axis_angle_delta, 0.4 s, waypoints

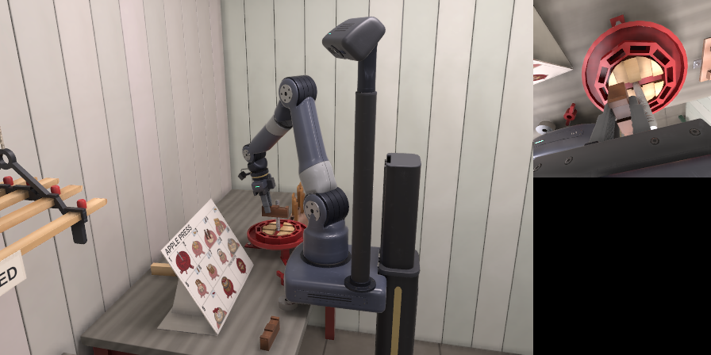R 307 -218 183, -21 0 -98, -1 -100 0, 24. Base. Camera -124 1315 817, 26 -92 -31, -96 -26 -3

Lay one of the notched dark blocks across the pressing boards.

position: 0.0 -0.5 -5.1; rotation: -0.41 -0.57 -0.71 0.4; gripper: 1.2
base: 0.0 0.0 0.0
